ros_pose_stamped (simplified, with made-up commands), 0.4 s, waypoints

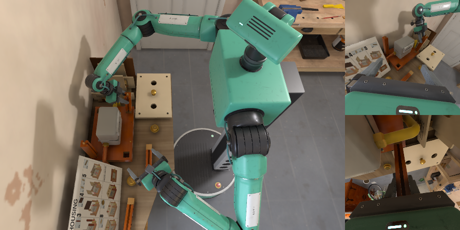R 546 -119 214, -56 -8 -82, -1 -100 10, 31. L 442 261 371, 55 -65 -53, -77 -64 0, 110. Base. Camera 371 506 1283, -6 -44 -90, -100 3 5
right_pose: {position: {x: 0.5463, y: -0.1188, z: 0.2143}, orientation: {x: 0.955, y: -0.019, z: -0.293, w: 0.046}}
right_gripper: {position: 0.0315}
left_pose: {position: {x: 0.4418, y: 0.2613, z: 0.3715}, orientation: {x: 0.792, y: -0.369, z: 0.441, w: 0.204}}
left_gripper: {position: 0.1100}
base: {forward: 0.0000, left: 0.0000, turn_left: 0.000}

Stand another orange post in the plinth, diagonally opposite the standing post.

right_pose: {position: {x: 0.5583, y: -0.1301, z: 0.2051}, orientation: {x: 0.944, y: -0.008, z: -0.328, w: 0.013}}
right_gripper: {position: 0.0005}
left_pose: {position: {x: 0.4420, y: 0.2617, z: 0.3712}, orientation: {x: 0.792, y: -0.369, z: 0.441, w: 0.204}}
